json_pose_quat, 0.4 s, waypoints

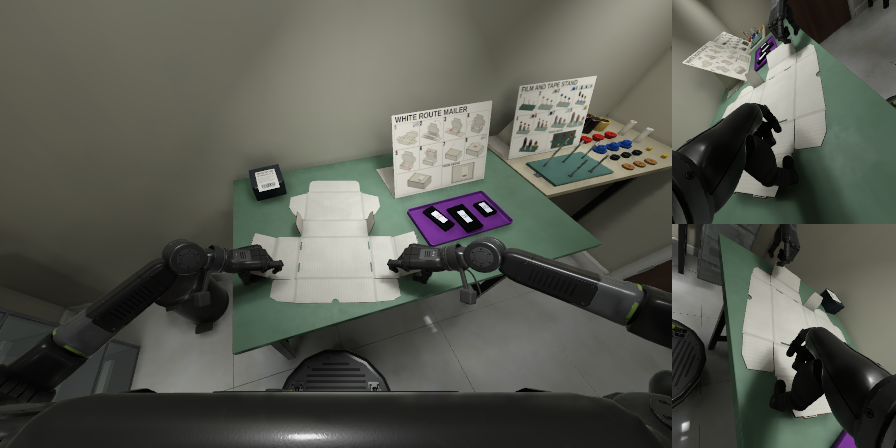R 348 -197 44, 5 13 -99, 36 92 14, 26, tips 16 18 106, 16 75 108, 6 44 74, -10 40 66, -21 39 60. L 344 198 46, 5 -13 -99, -37 92 -14, 26, tips 16 -19 107, 16 -75 108, 6 -43 74, -10 -40 66, -21 -39 60. Base. Head 0 52. Camera 66 0 644, 62 0 -79, 0 -100 0
{"right": {"position": [0.348, -0.197, 0.044], "rotation": [0.013, 0.184, 0.980, 0.070], "gripper": 0.026, "thumb": [0.016, 0.018, 0.106], "index": [0.016, 0.075, 0.108], "middle": [0.006, 0.044, 0.074], "ring": [-0.010, 0.040, 0.066], "little": [-0.021, 0.039, 0.060]}, "left": {"position": [0.344, 0.198, 0.046], "rotation": [0.014, -0.190, 0.979, -0.069], "gripper": 0.026, "thumb": [0.016, -0.019, 0.107], "index": [0.016, -0.075, 0.108], "middle": [0.006, -0.043, 0.074], "ring": [-0.010, -0.040, 0.066], "little": [-0.021, -0.039, 0.060]}, "base": [0.000, 0.000, 0.000], "head": [-0.001, 0.900]}

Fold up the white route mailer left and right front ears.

{"right": {"position": [0.347, -0.178, 0.007], "rotation": [0.012, 0.184, 0.980, 0.071], "thumb": [0.015, 0.019, 0.107], "ring": [-0.010, 0.040, 0.067], "little": [-0.020, 0.039, 0.060]}, "left": {"position": [0.344, 0.179, 0.008], "rotation": [0.014, -0.195, 0.978, -0.067], "thumb": [0.017, -0.018, 0.107], "little": [-0.020, -0.040, 0.060]}, "head": [0.001, 0.899]}
